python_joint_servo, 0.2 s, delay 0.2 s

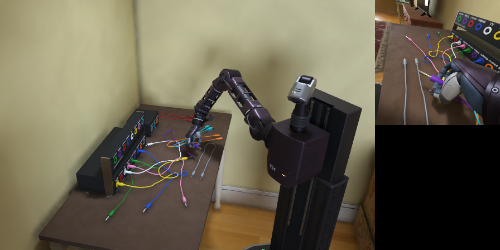R joints 12 120 -88 93 29 55 77, 189 -499 67, -2 44 -90, 100 4 0, 1, tips 15 31 89, 15 51 91, 6 38 52, -8 36 47, -18 35 43. Torso joints 577. Base. Camera 1044 799 1054, -46 -75 -48, -85 52 1
arm.servo_j([0.203, 2.095, -1.533, 1.615, 0.514, 0.962, 1.349])
arm.gripper.move(0.001)
arm.move_thumb(0.015, 0.031, 0.089)
arm.move_index(0.015, 0.051, 0.091)
arm.move_middle(0.006, 0.038, 0.052)
arm.move_ring(-0.008, 0.036, 0.047)
arm.move_little(-0.018, 0.035, 0.043)
torso.move(0.577)
base.move(0.000, 0.000, 0.000)

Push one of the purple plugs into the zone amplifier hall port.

arm.servo_j([0.203, 2.093, -1.532, 1.613, 0.514, 0.963, 1.350])
arm.gripper.move(0.000)
arm.move_thumb(0.018, 0.048, 0.079)
arm.move_index(0.019, 0.034, 0.080)
arm.move_ring(-0.009, 0.036, 0.047)
arm.move_little(-0.018, 0.034, 0.043)
base.move(0.098, 0.069, -0.134)
